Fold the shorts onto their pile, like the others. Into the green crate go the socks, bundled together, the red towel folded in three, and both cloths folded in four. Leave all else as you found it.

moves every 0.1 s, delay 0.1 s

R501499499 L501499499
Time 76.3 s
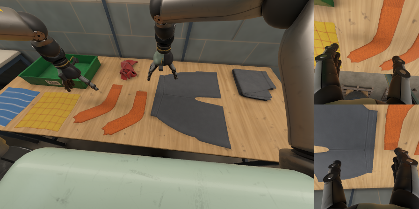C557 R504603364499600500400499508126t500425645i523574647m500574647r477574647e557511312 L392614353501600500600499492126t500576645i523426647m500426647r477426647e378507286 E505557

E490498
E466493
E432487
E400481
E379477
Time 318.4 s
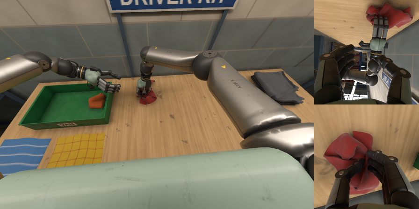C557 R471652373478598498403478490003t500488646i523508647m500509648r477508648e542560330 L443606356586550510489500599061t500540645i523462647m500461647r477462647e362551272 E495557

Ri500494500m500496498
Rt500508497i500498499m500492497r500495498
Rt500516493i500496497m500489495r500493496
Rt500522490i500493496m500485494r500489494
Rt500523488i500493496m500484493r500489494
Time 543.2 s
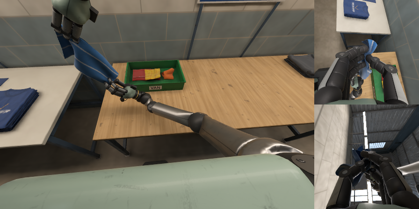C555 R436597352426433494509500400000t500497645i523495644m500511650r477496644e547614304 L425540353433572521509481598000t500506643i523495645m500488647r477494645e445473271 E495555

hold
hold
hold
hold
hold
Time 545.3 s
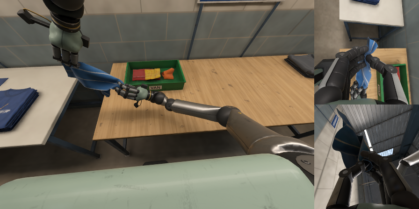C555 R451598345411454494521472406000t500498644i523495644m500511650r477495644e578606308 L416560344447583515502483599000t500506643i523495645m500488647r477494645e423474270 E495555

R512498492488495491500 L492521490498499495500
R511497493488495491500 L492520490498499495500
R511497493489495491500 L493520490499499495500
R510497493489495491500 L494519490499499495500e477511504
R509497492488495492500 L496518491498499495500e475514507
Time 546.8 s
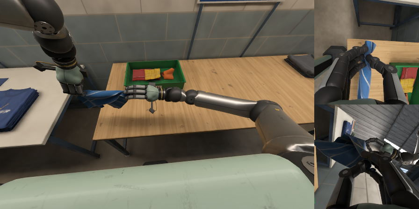C555 R463596335401490495511410458000t500498644i523495644m500512650r477495644e604591306 L411589332470595504494493600000t500506643i523495645m500488647r477494645e393489274 E495555

R504498493486499494500 L501512494498499495500
R503498493486499494500 L500512493498499496500
R503498494485498494500 L500513493498499496500
R502498494485498494500 L500513493498499496500
R502499494486499494500 L500513494498500496500e487514503
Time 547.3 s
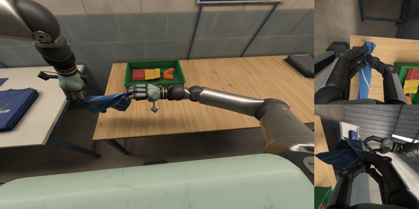C555 R465596332400500493501401485000t500498644i523495644m500512650r477495644e607588305 L411597329478598500492498600000t500506643i523495645m500488647r477494645e387494274 E495555

R502498494486500494500 L501513493498500495500e484519504
R501498493486500493500 L501514493498500495500e487517503
R500498493487501493500 L501514493498499496500
R501497494487502493500 L502514493498499496500
R501497494487503492500 L503514494498500496500
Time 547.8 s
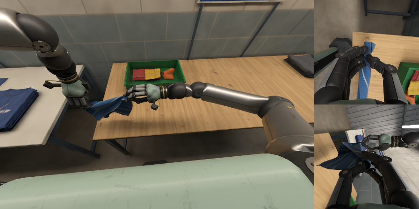C555 R465596329401510493489401511000t500498644i523495644m500512650r477495644e608585306 L412605326486599496491503600000t500506643i523495645m500488647r477494645e380502274 E495555

R501497494487503492500 L503515494497500496500e492515506
R500496494487503492500 L504514494497500496500e491519507
R500497494486503492500 L504515493497500496500e492518506
R499497493486503492500 L504515494497500496500
R500496494487503492500 L505514494498500496500
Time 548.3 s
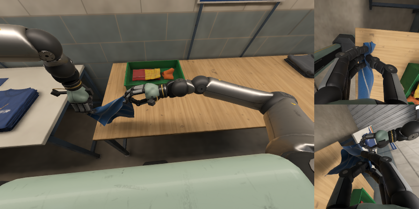C555 R465595326403523494476410537000t500498644i523495644m500512650r477495644e608581308 L414613323494599491491509599000t500506643i523495645m500488647r477494645e376510276 E495555

R500496494487502492500 L506515493498499496500e494515504
R499496495488502493500 L505514494498499496500e493519505
R499497496491502495500 L503510496498500497500e495515504
R499498497494501496500 L502506497499500498500
R500499498497501498500 L502503497
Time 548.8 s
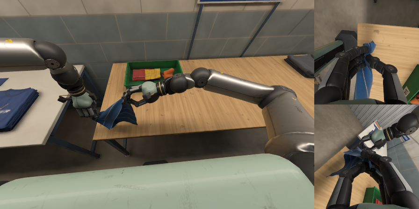C555 R464593324406533492468424556000t500499644i523495644m500512650r477495644e606577312 L416621320501599486491514599000t500506643i523495645m500488647r477494645e372518278 E495555

R501498499
L501499499
hold
hold
hold
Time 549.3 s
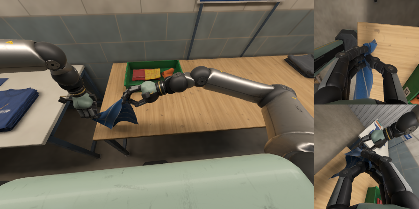C555 R464593324406534492468425558000t500499644i523495644m500512650r477495644e605576312 L417621320501599487491513599000t500506643i523495645m500488647r477494645e372519278 E495555

hold
L501499500
hold
hold
hold
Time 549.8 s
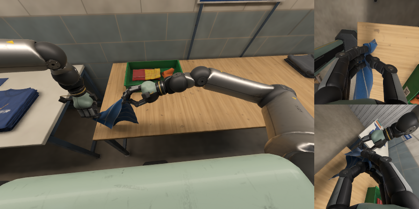C555 R464593324406534492468425558000t500499644i523495644m500512650r477495644e605576312 L417621321501599487491514599000t500506643i523495645m500488647r477494645e372519278 E495555

hold
hold
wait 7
Lt500496498i500499500m500506498r500499500
Lt500503500i500495501m500502499r500495501
Lt500510502i500491502m500497500r500491502
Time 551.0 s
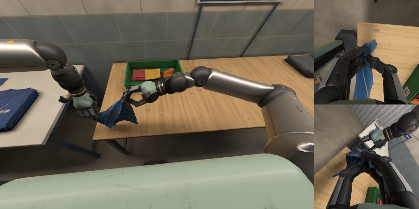C555 R464593324406534492468425558000t500499644i523495644m500512650r477495644e605576312 L417621320501599487491514599000t500506643i523495645m500488647r477494645e372519278 E495555

Lt500511502i500490502m500496500r500491502
Lt500509502
Lt500505501
Li500499500
hold
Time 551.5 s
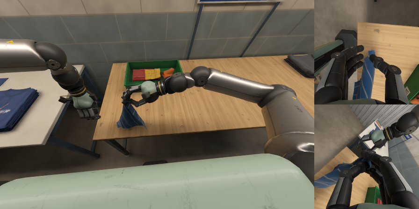C555 R464593324406534492468425558000t500499644i523495644m500512650r477495644e605576312 L417621320501599487491514599014t500517645i523484647m500484647r477485647e372519278 E495555

R501498500499500500500 L500499498500500499500
R501495500498501499500e499493503 L499498498501500498500
R500491501497502497500 L497497499502500496500
R500488502496502496500 L495497499503500494500
R500486504495503496500 L495497499503499492500
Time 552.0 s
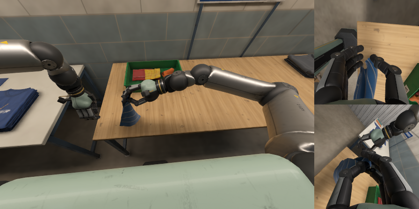C555 R464591325407536492467427560000t500499644i523495644m500512650r477495644e604574313 L416620320505599488492512599016t500517645i523484647m500484647r477484647e370520275 E495555

R501485504494503496500 L496496499503499492500
R501485504494503496500 L496496499503500492500t500502500i500498500m500498500r500498500e485517482
R501485505494503495500 L496496500503500492500t500500499i500500499m500500499r500500499e484522482
R501484505493503495500 L496496500504499491500t500503500i500497500m500497500r500497500e486520480
R501482506493504495500 L496496500504499490500t500501500i500499500m500499500r500499500
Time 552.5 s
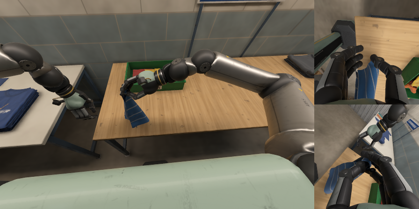C555 R464584328410542493465437570000t500499644i523495644m500512650r477495644e602567317 L414619321520598494493508599017t500518645i523483646m500483647r477483647e361528264 E495555

R501480507492505494500 L497495501504499489500t500504500i500496500m500496500r500496500
R501478509491505493500 L497494502505499488500t500502500i500498500m500498500r500498500
R501478510491505493500 L498495503505499486500t500504500i500496500m500496500r500496500e489522477
R502480509491505494500 L499496502505498485500t500501500i500499500m500499500r500499500e493524480
R502482508492506495500 L500496502504498485500t500504500i500497500m500497500r500496500e494520482
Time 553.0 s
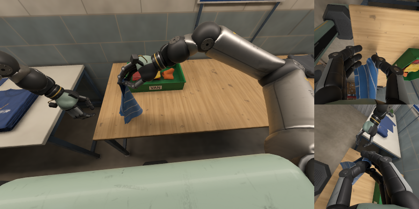C555 R465573333414551493465453581000t500499644i523495644m500512650r477495644e597557322 L412616322541591503492501600024t500521645i523480646m500480647r477480646e355538251 E495555

R502483508493506495500 L501496503503498485500t500501500i500499500m500499500r500499500e495513485
R502484508494506495500 L502497504503498485500t500503500i500497500m500497500r500497500
R501484509494506496500 L503496506503497485500t500501500i500499500m500499500r500499500
R501484509494506496500 L503496506503497484500t500503500i500497500m500498500r500498500
R501484509493505496500 L503497506503498484500i500498500m500498500
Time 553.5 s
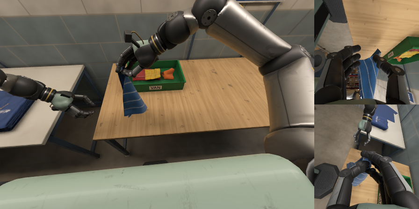C555 R465565338419558495471468590000t500499644i523495644m500512650r477495644e592548324 L412614325564576510487498599030t500524645i523477646m500477647r477477647e353546243 E495555

R502484509493505495500 L504497507504498484500
R502485509494506495500 L505497508504497485500
R502485510494506496500 L505497508503497485500r500499500
R502485510494506496500 L506497508503497484500
R502485510494506496500 L508497509503497484500
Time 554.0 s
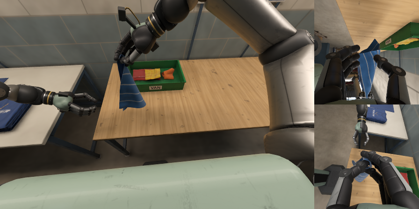C555 R465557344423564495479482596000t500499644i523495644m500512650r477495644e586539326 L415613330583553517482496598034t500527645i523475646m500475647r477475647e353550240 E495555

R501485510493506496500 L508497510503497485500
R501486511493506496500e486480500 L508497511504497485500
R502486511494506495500 L509497511504497484500
R502488509495504496500 L508498508503498487500
R502492505496503498500 L507498505502498491500
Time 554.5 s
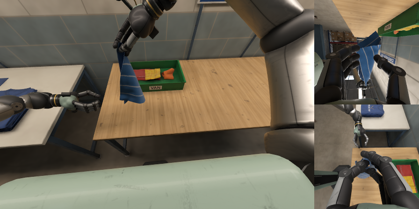C555 R466550350428569495489496599000t500499644i523495644m500512650r477495644e579529325 L419611336594526524476497597034t500527645i523475646m500475647r477475647e353553243 E495555

R502495502 L504498503501498495500
R502497500
hold
hold
hold
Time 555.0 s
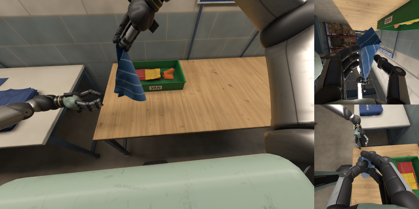C555 R466548352429570494491500600000t500499644i523495644m500512650r477495644e577527325 L420611338595517526474497597034t500527645i523475646m500475647r477475647e353555245 E495555

hold
hold
hold
hold
hold
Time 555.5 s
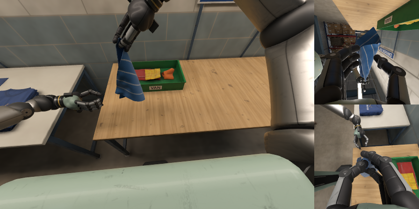C555 R466548352429571494491500600000t500499644i523495644m500512650r477495644e577527325 L420611338595517526474497597034t500527645i523475646m500475647r477475647e353555245 E495555

hold
hold
hold
R502499498503500500500
R502499498506499501500
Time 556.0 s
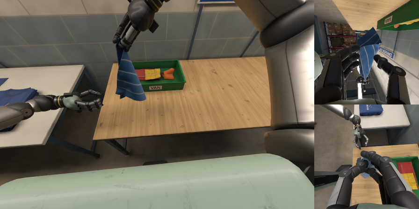C555 R466548352429571494491500600000t500499644i523495644m500512650r477495644e577527325 L420611338595517526474497597034t500527645i523475646m500475647r477475647e353555245 E495555

R502499499510498503500
R502500499513498504500
R503500499514498504500
R503500499514498504500
R502500499515497503500
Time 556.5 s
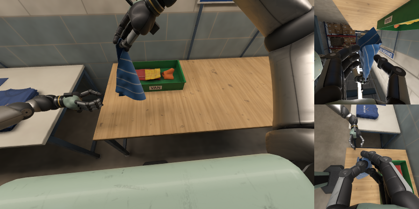C555 R466548352426567505489480597000t500499644i523495644m500512650r477495644e582529325 L420611338595517526474497597034t500527645i523475646m500475647r477475647e353555245 E495555

R502500499515497503500
R502499498514498504500
R503499498514498504500
R503500498515497504500e513508496
R502501499515497504500
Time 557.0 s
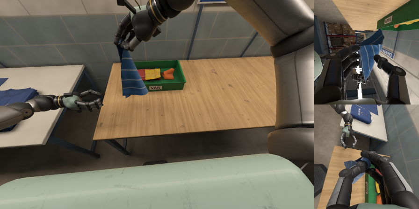C555 R466548353422559519487454588000t500499644i523495644m500512650r477495644e589534323 L420611338595517526474497597034t500527645i523475646m500475647r477475647e353555245 E495555

R502500499515497504500
R502500499514498504500
R502500500514498504500
R502500499514497504500
R503500499514497504500
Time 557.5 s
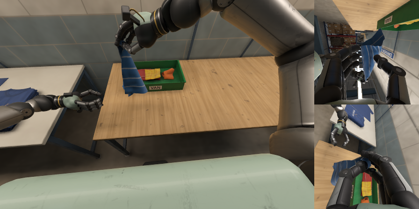C555 R467548353417546530487430571000t500499644i523495644m500512650r477495644e596539321 L420611338595517526474497597034t500527645i523475646m500475647r477475647e353555245 E495555

R503500499515498504500
R502500499515498504500e511513495
R502500499514497504500
R502500500515497504500
R502501499515498504500
